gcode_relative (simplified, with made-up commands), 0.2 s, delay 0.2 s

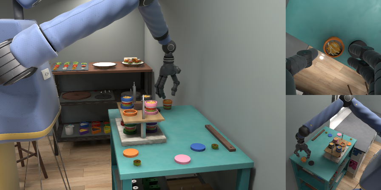R 741 268 92, 0 0 -100, -84 -55 0, 63, tips 0 -44 177, 15 42 178, -15 42 178. Base. Camera 454 -1282 530, 9 96 -27, 100 -9 0

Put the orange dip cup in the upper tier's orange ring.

G91 G1 X0.1 Y0.1 Z-11.2 A0.0 B0.0 C0.0 S63.2
